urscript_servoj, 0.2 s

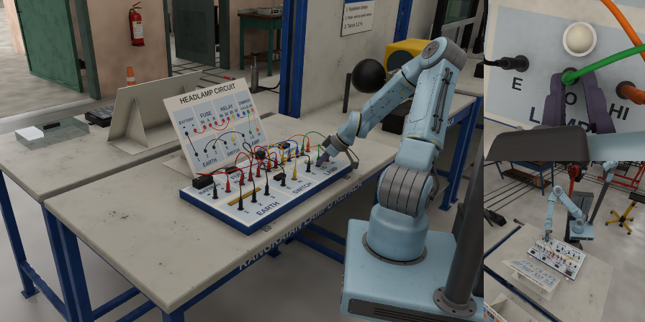R joints 110 44 51 129 8 6 -79, 300 -375 21, 59 -3 -80, -8 -100 -2, 17. Torso joints 515. Base. Camera 217 991 666, 24 -87 -43, -96 -26 0
servoj([1.9244, 0.7735, 0.8957, 2.2527, 0.1455, 0.1048, -1.3756])
rq_move(193)
set_torso([0.515])
set_base([0.000, 0.000, 0.0000])

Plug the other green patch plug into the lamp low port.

servoj([1.9302, 0.7611, 0.8995, 2.2596, 0.1458, 0.1092, -1.3742])
